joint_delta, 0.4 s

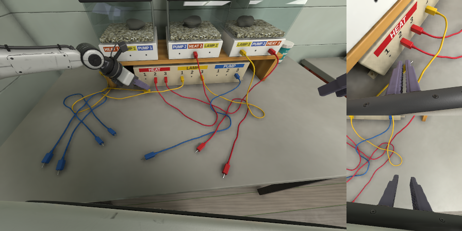R joints 110 80 -75 117 96 -101 38, 416 -379 214, 38 0 -93, 0 -100 0, 30. L joints 101 48 -112 91 97 -37 1, 623 172 36, 47 -42 -78, -66 -75 0, 8. Torso joints 388. Base. Head 4 51. Camera 146 5 415, 63 4 -78, 7 -100 0

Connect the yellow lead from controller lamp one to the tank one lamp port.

L499501502499502499495537 B500500500
